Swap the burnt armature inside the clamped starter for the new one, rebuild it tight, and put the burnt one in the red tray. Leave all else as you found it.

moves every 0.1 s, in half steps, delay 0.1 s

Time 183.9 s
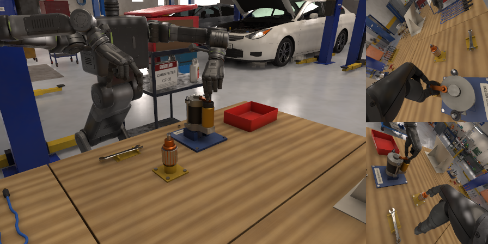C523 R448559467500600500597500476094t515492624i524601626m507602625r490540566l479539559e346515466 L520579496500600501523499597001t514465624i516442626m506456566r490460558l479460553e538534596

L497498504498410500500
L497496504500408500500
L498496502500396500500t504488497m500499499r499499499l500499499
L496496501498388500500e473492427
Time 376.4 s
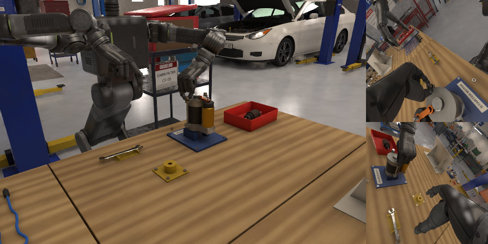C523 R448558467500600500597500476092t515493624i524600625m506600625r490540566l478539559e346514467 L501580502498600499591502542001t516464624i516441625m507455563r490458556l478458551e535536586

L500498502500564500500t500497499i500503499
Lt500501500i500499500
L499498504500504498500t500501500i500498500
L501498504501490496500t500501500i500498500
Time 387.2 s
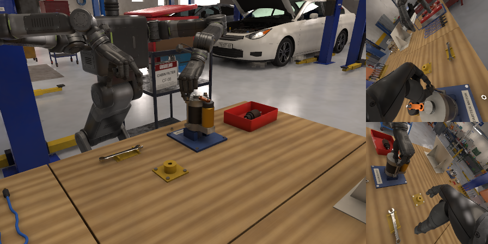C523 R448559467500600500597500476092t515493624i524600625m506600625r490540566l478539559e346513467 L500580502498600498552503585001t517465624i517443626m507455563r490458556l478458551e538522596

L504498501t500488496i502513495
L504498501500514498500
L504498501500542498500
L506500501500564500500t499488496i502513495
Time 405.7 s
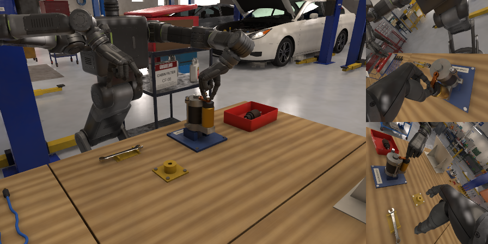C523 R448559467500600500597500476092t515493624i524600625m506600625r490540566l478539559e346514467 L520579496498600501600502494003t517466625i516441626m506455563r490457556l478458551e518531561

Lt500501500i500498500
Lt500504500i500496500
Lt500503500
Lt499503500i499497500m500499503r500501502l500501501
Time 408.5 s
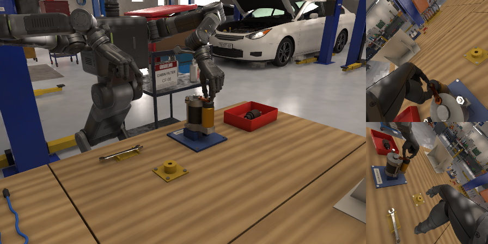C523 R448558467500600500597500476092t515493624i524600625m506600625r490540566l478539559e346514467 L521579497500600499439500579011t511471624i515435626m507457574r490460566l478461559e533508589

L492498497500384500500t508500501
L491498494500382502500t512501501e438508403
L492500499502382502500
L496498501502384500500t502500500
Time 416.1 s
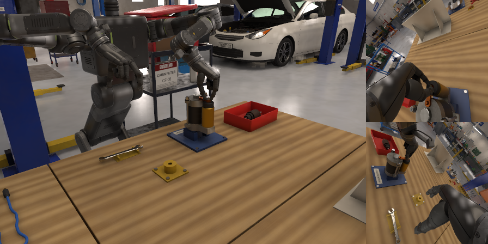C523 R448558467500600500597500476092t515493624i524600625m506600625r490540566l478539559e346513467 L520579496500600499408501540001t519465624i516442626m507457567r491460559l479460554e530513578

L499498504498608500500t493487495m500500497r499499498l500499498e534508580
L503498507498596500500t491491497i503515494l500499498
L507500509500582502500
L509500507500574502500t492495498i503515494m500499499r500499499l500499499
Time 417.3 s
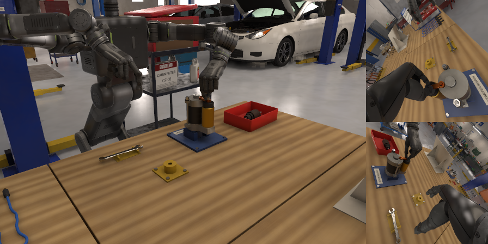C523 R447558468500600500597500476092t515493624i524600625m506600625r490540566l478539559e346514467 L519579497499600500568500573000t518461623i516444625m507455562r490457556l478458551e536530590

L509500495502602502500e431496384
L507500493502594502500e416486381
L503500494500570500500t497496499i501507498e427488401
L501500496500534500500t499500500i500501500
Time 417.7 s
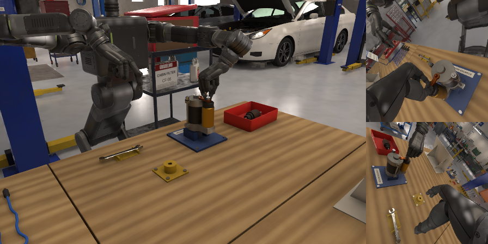C523 R448558468500600500597500476092t515493624i524600625m506600625r490540566l478539559e346514467 L520579497499600501600501509000t518461623i516443625m507455562r490457556l478458551e524531568

Lt498501500
Li500500499
L500500500502480500500t498502500i500499499
L500500500502444500500t498502500i500499499
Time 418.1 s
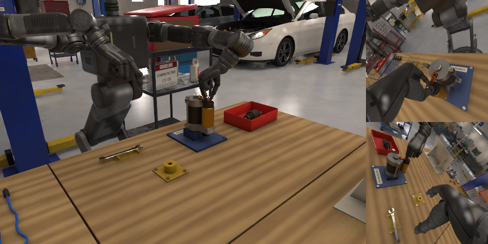C523 R448558467500600500597500476092t515493624i524600625m506600625r490540566l478539559e346513467 L521579497499600501600501494001t520463624i516441626m507455562r490457556l478458551e519530562

L500500502500418502500t497506500i500496500m500501504r500500503l501502502e572510594
L499498504500400502500t495507500i499496500r500501503l500501503
L499498506500390502500i499496500m499501508r500502507l501502506e559492611
L497496506500392502500t498502500i499498500m499500505r500500504l500500504
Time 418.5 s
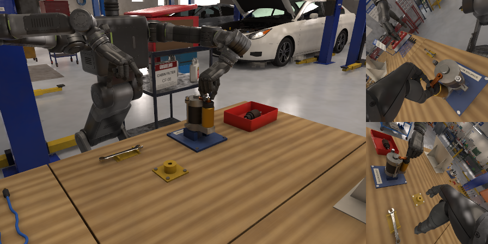C523 R448558467500600500597500476092t515493624i524600625m506600625r490540566l478539559e346513467 L521579496500600501590500543008t517469624i516437625m507456565r490458558l478459553e531532579

L495496503498404502500m500499504r500501503l500501502e528460569
L496498501498412502500i500501500m500500502r500500502l500500502
L498498502498422502500m500500502e505440529
L498496502500426502500m500500502r500500502
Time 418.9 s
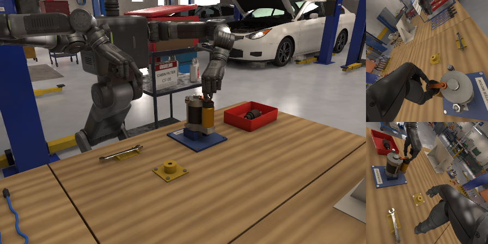C523 R448558467500600500597500476092t515493624i524600625m506600625r490540566l478539559e346514467 L521579497499600500540500592011t515471624i515434625m506456571r490459563l478460557e538524595

L498496502500428502500m500500502r500500502l500500501
L497500504500430502500m500500502e488450488
L500498502500430500500r500501501
L500496502500426500500l501500501
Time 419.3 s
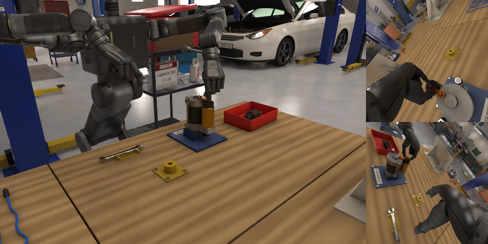C523 R448559467500600500597500476092t515493624i524600625m506600625r490540566l478539559e346513467 L520579497498600500489500599011t515471624i515435625m506456573r490459565l478460559e537512596

L500496500498414500500t501500501e479478454
L500498500498400500500l501501501
R500498502 L498498500500390500500t504500501e460486419
L494500499500386500500t507499501
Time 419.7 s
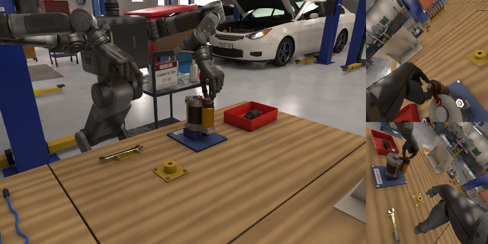C523 R448558467500600500597500476092t515493624i524600625m506600625r490540566l478539559e346513467 L521579497500600498433501575011t509472624i515435625m506456574r490460566l479461560e533507587

L490498496500382500500t511500501e441504400
L489498494500384500500t515501501e440518405
L487500494500384502500t517504502e437528409
L494502499502382502500t507499500i500501500
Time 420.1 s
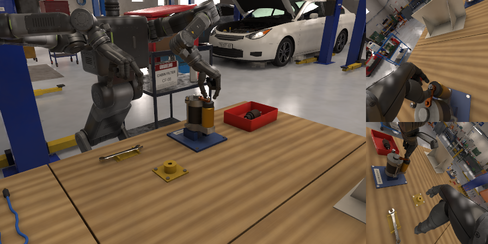C523 R448558468500600500597500476092t515493624i524600625m506600625r490540566l478539559e346513467 L522579497501600498401501512007t509467624i515435625m506456574r490460566l479461560e522508569

L498498502500384500500t498495500i501505500e446566433
L501500506500386500500t495495500
L501502508500418500500t495495500i500505500
L499500506500464500500t498495500i500505500
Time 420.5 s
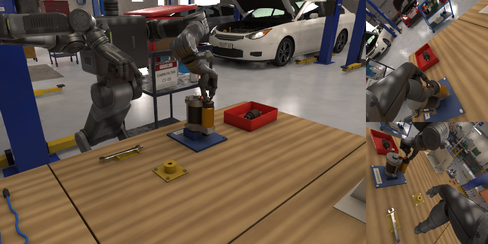C523 R448558467500600500597500476092t515493624i524600625m506600625r490540566l478539559e346513467 L520579496502600499432501427005t517467625i516438625m506456574r490460566l479461560e510519555

Lt499500499i500503500
L499498504500502500500t501494498i501505498l500500499
L499500504500532500500t501488496i501509496m500500497r500499498l500500498
L502498502500574500500t502483495i502513495r500500497l501500497
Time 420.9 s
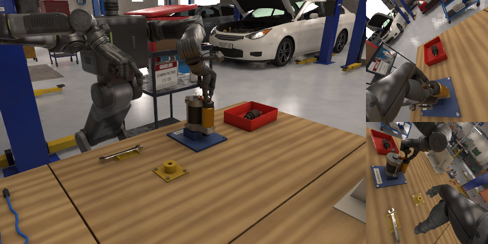C523 R448558467500600500597500476092t515493624i524600625m506600625r490540566l478539559e346513467 L520579497502600500445501417004t515467625i516441626m506456574r490460566l479461560e508521553

L501496504500600500500t501485495m500500497r500500497
L501498504500606500500m500500497r500500497l501500497
L501498504500606502500m500500497r500500497
L501498504500606502500m500500497r500500497l500500498
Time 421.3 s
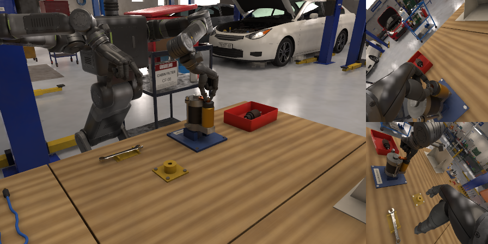C523 R448558467500600500597500476092t515493624i524600625m506600625r490540566l478539559e346513467 L520579497502600499406501465001t516465624i516442625m507456570r490460562l480461556e518516562

L502498502500608500500m500500497r500500497l500500498
L502498502500608500500e550490583
L499498504500606500500m500500497r500499498l500499498
L499498504500606502500t495487495m500500497e539502583
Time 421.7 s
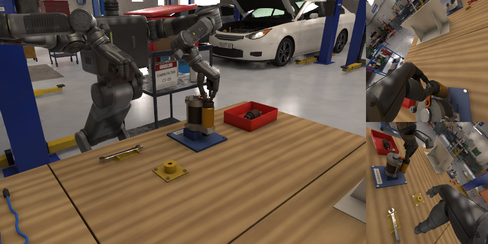C523 R448558467500600500597500476092t515493624i524600625m506600625r490540566l478539559e346513467 L520579497500600499409501541001t519464624i516441625m507456567r491460559l479461554e530513578

L501498504498602502500
L503498507498596500500t491492497i503515495m500499498r499499499l500499499
L505498507498586500500
L509500507500580500500t490497499i502515494r499499499l500499499
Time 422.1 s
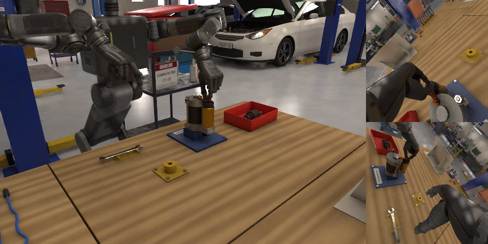C523 R448559467500600500597500476092t515493624i524600625m506600625r490540566l478539559e346513467 L519579496499600499460501592000t522457622i516442625m507455564r490459558l479460552e537515593

L513500506500572500500t494496499i501510496r500499499l500499499
L515500504500570500500t498494498i501508497
L515498504500572502500e503560494
L516498503500574502500e497580481
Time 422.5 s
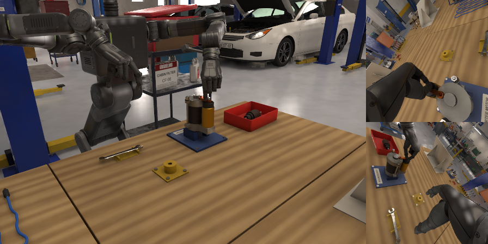C523 R447558467500600500597500476092t515493624i524600625m506600625r490540566l478539559e346513467 L518579496499600500515500599000t520454621i517447624m507455563r490458556l478459551e538520597

L514500502500560502500t496496499i501510496r500499499e492572474
L512502504500530502500
L512500504500508500500
hold
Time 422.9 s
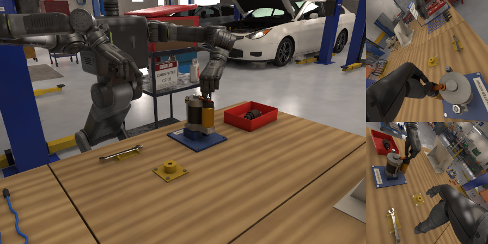C523 R448558467500600500597500476092t515493624i524600625m506600625r490540566l478539559e346513467 L519579497498600500553501585000t522451621i516445625m507455563r490457556l478458551e538533593

L510502502t493506504i500498501m499502511r500503510l501503509
R500504502501504504500t500505500i500494500m500494500 Lt492521504i499492501
R492514499502512511500t500511500i500489500m500489500 L512502502500496500500t490527503i499490500
R486528498505522517500t500511500i500489500m500488500 Lt489530502m500500502l500500502
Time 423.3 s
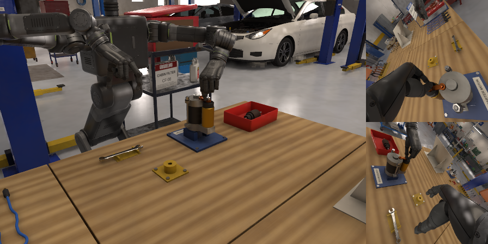C523 R447559467499600500597501475089t515494625i524598626m506599625r490540566l478539559e346513466 L519579497498600500553501584000t522452622i516442626m506457571r490460563l479461558e538533593

R480538497508528524500t499510500i500489500m500488500 Lt488524500i499496500m500500501
R473550494511536530500t499511500i500488500m500488500 L500488500502498502500t499502500
R463560492517544535500t500511500i500489500m500488500 L498462502t503493500
R455572491523550536500t500510500i500488500m500488500 L505448509500500500500t504490500i500501500
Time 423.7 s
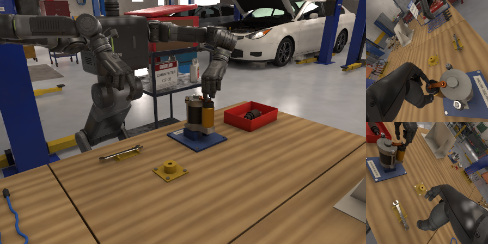C523 R443567466484598508588518457060t515508625i524583626m506583625r490540566l478539559e350512465 L521579497498600500552501585021t510482624i515435625m506457574r490460566l479461560e538533593

R453586491527552537500t500509500i500488500m500488500e528504488 L517450523500504500500
R459602489527548533500t500509500i500488500m500489500e528516486 L536464544500506500500t501497500
R467610491523540524500t500510500i500494500m500495500e525540486 L558474568500508500500
R476614496516526515500t500501500e520544487 L570482584500512500500
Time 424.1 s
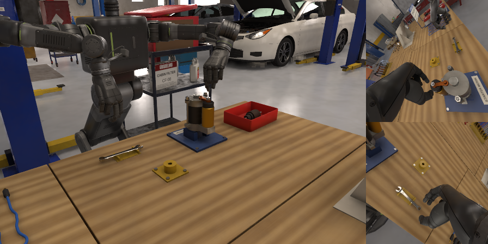C523 R434582465469589532564545437036t515519625i524570626m506570626r490540566l478539559e356514462 L523570499498600500553501585011t514472624i515435625m506457574r490460566l479461560e539529597

R486614500509514507500t501508498i499494498m500495498r500500499l501500499e524540488 L573484589500514500500
R494604501t500503500i500498500m500498500r500500501l501500500 L577484591500514498500
R498584502t500504499i500498499m500499499r500500501e519542493 L577484591500514498500
R500554502498500500500t501513497i499495499m500495499r500500498l500501499 L575482589500514500500e503492547
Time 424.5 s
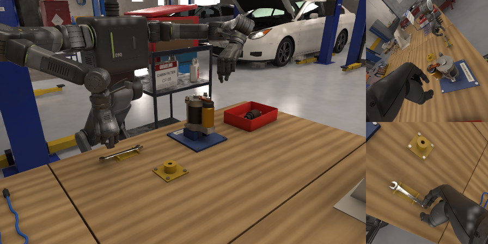C523 R429609465467581548547558434020t515528624i523562625m506563624r490540565l479539559e361522460 L540566518499600500561501579010t515471624i515435625m506457574r490460566l479461560e541529610

R500524502t499500500i500501500m500501500r500501500l500501500 L575482589500512500500e502490541
Rt500507499i500498500m500497500r500500499l500500499 L572482584500512498500e499492534
Rt499495502i501504501m500503501r500500501l500500501 L566488581502512498500e501494520
Rt500497501 L556488568502510500500e500490512
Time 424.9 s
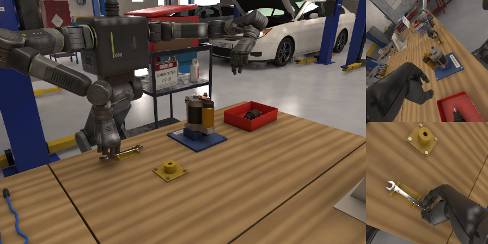C523 R429616465467582547547558433014t515533623i523561625m506562624r490541565l479539559e363526459 L556563536500600499568501573010t515471624i515435625m506457574r490460566l479461560e542528620

L542490551502508500500
L525492532
L510496514500502498500
hold
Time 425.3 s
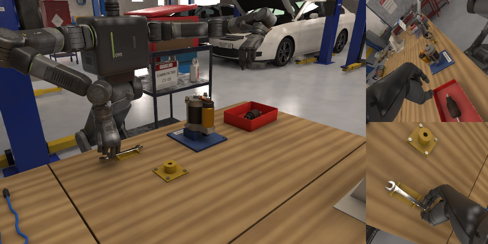C523 R429616465467582547547558433019t515530624i524564625m506564625r490540566l478539559e363526459 L566561548499600500573500569010t515471624i515435625m506457574r490460566l479461560e542527622

hold
hold
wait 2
R498498500 L496498499
hold
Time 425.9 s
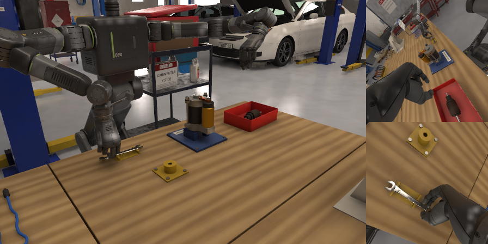C523 R429616464467582547547558433019t515530624i524564625m506564625r490540566l478539559e363526459 L566561548500600500573500568010t515471624i515435625m506457574r490460566l479461560e542527622

hold
R498498502
hold
R498500502
R498512502
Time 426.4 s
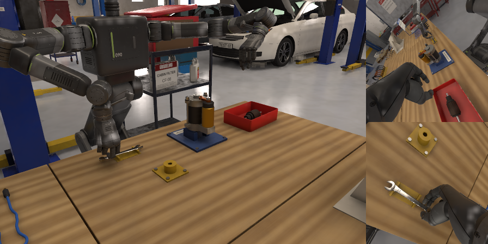C523 R429616464467582547547558433019t515530624i524564625m506564625r490540566l478539559e363526459 L566561548500600500573500568010t515471624i515435625m506457574r490460566l479461560e542527622

R498524502500502500500
R498530502
R497526504
R495518505
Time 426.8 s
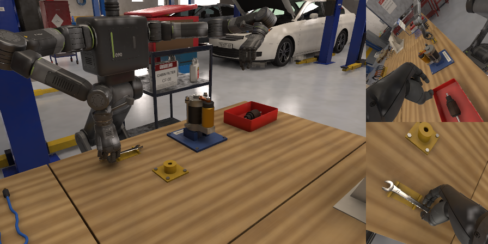C523 R429621464467582547546558433019t515530624i524564625m506564625r490540566l478539559e364528459 L566561548500600500573500568010t515471624i515435625m506457574r490460566l479461560e542527622

R493510507t500503500i500498500m500498500
Rt500505500i500496500m500496500
Rt500505500i500496500m500496500
Rt500505500i500495500m500496500
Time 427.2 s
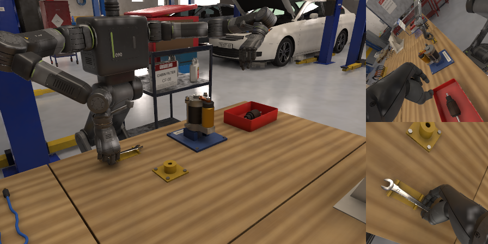C523 R428623465467582547546558433013t515533624i524561625m506561625r490540566l478539559e364529459 L566561548500600500573500568010t515471624i515435625m506457574r490460566l479461560e542527622

Rt500504500i500495500m500495500
Rt500504500i500495500
Rt500501500i500499500m500499500
Rt501507498i499498499m500499499r500500499l500500499
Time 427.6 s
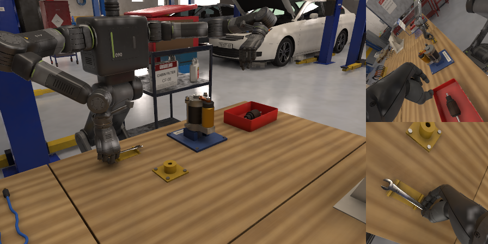C523 R428623465467582547546558433006t515536625i524557626m506557625r490540566l478539559e364529459 L566561548500600500573500568010t515471624i515435625m506457574r490460566l479461560e542527622

Rt501513495i498495497m500496497r500500497l500500497
Rt502517493i498493497m499493496l501500497
Rt501514495r500500497
Ri499493498m499493497r500500497l501501498
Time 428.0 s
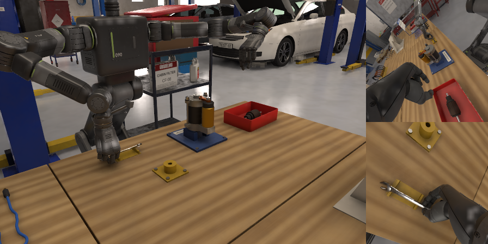C523 R428623465467582547546558433000t515540623i523555624m506556624r490540563l479539557e364529459 L566561548500600500573500568010t515471624i515435625m506457574r490460566l479461560e542527622

Rl501501498
Rr500500497l500500498
Rl500500498
R498496502m500494498r500501497l500500498
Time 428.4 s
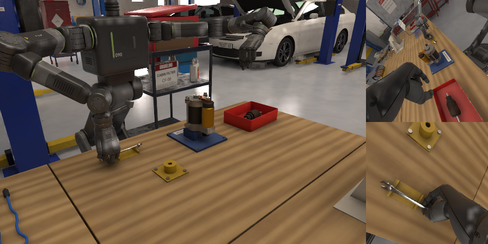C523 R428623465467582547546558433000t515540624i523554625m506555624r490540560l479540554e364529459 L566561548500600500573500568010t515471624i515435625m506457574r490460566l479461560e542527622

R498486502502502500500
R500474502506504503500r500501498l500501498
R500472502517506511500
R500478500528510517500
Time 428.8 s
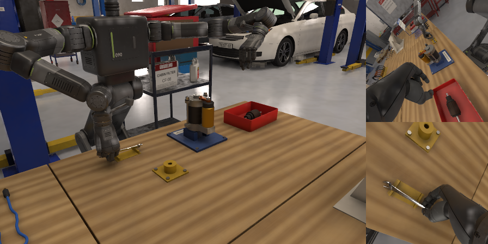C523 R428620466467580551544561434000t515540624i523555625m506554624r490541557l478541552e363528459 L566561548500600500573500568010t515471624i515435625m506457574r490460566l479461560e542527622

R500484500539514522500r499501499l500501499
R500488502545518525500
R499488504549518524500
R499488506551518522500
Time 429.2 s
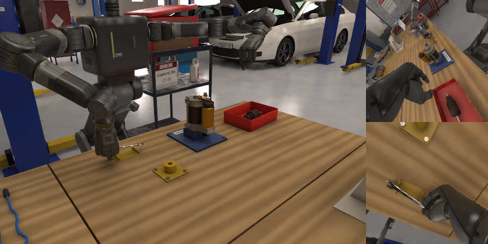C523 R428617467463556574526583451000t516540624i523555625m506554624r490542556l478542551e371529457 L566561547500600500573500568010t515471624i515435625m506457574r490460566l479461560e542527622

R500482510551520520500 L498496502
R504472515550524518500
R514446527533528509500
R525424536516530503500
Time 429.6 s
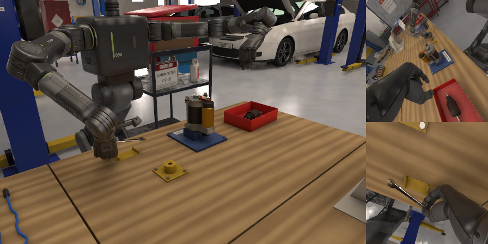C523 R429611470471520594508598481000t516540624i523555625m506554624r490542556l478542551e379536457 L566561547500600500573500569010t515471624i515435625m506457574r490460566l479461560e542527622

R532408543504532501500t499513495i499492497m500497499r500501499e455458501
R534406544502534500500e455458503
R534406544502534498500e450462506
R533410546502534498500
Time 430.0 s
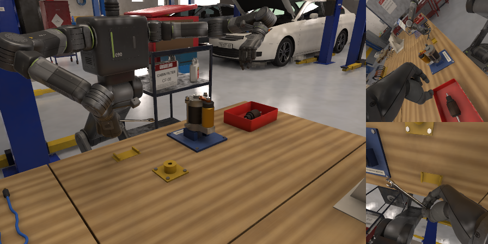C523 R437592478494517598504599483000t516540624i524555625m506554624r490543556l478542551e370529458 L566561548500600500573500569010t515471624i515435625m506457574r490460566l479461560e542527622

R539414551500538500500
R544422558500542500500
R547440562502544498500
R548456566503546496500
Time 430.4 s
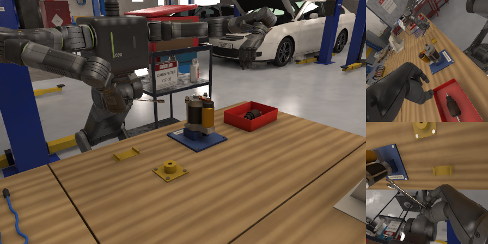C523 R446577488518517597500599483000t516540624i524555625m506554624r490543556l478542551e361524460 L566561547500600500573500568010t515471624i515435625m506457574r490460566l479461560e542527622

R550474569502550498500e483488507
R552486569500552498500e495484503
R552496569500550498500e514482498
R552500569500548498500e533470495
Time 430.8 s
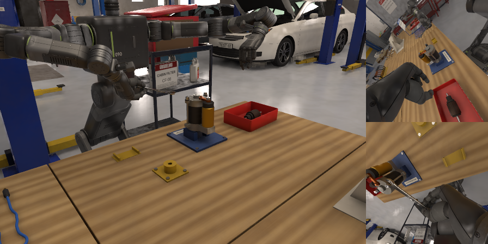C523 R460570503554515583495599484000t516540624i524555625m506554624r490543556l478542551e357521461 L566561547500600500573500568010t515471624i515435625m506457574r490460566l479461560e542526622

R543498559500542498500e543458495
R530500543500532500500e545454497
R525496534500526498500
R523502534500524500500e555460499
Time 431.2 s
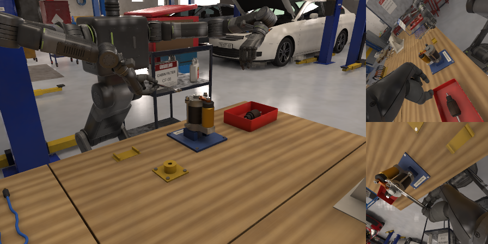C523 R469570513575515565492599487000t515540624i524555625m506554624r490543556l478542551e365513460 L566561548500600500573500568010t515471624i515435625m506457574r490460566l479461560e542527622

R522500538500524500500e555484497
R524500538500524500500e550520490
R525500536500524500500e551552488
R527498535500526498500e555562486
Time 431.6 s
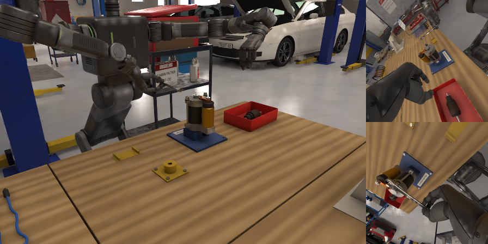C523 R475571521584515552490599488000t515540624i524555625m506554624r490543556l478542551e377510459 L566561548500600500573500568010t515471624i515435625m506457574r490460566l479461560e542527622

R536498544498534498500
R547498560498544498500
R550498565500546498500
R544496558501540496500e648536548
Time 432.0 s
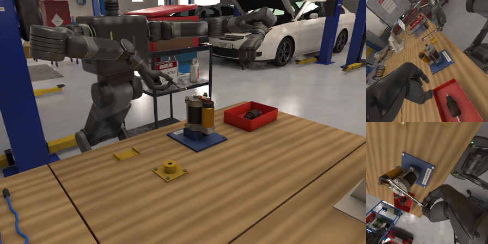C523 R484571530595514528488599490000t515540624i524555625m506554624r490543556l478542551e397523458 L566561547500600500573500568010t515471624i515435625m506457574r490460566l479461560e542526622

R528506541501528496500
R513520522500516498500
R501518506
R496508501500502500500
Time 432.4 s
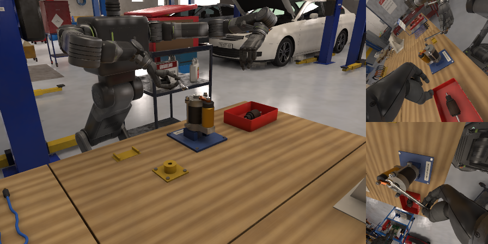C523 R491573537599513511488599492000t515540624i524555625m506554624r490543556l478542551e420531466 L566561548500600500573500569010t515471624i515435625m506457574r490460566l479461560e542527622

hold
Rt498512495i498491496
R500500500
R498506498500498500500
